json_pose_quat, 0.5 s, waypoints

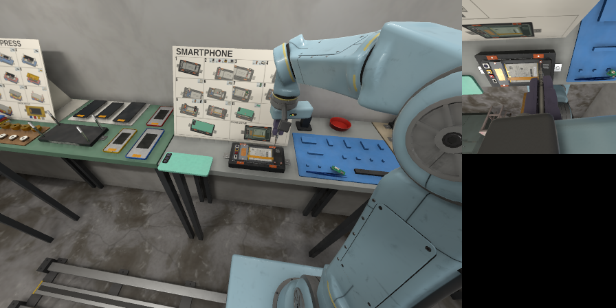R 448 116 101, 1 -1 -100, 19 -98 1, 7. Base. Head 8 46. Camera 20 196 427, 69 10 -72, 14 -99 0
{"arm": {"position": [0.448, 0.116, 0.101], "rotation": [0.005, 0.996, 0.094, 0.002], "gripper": 0.007}, "base": [0.000, 0.000, 0.000], "head": [0.141, 0.802]}

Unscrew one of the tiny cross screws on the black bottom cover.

{"arm": {"position": [0.450, 0.115, 0.101], "rotation": [0.005, 0.924, -0.382, 0.005], "gripper": 0.000}}
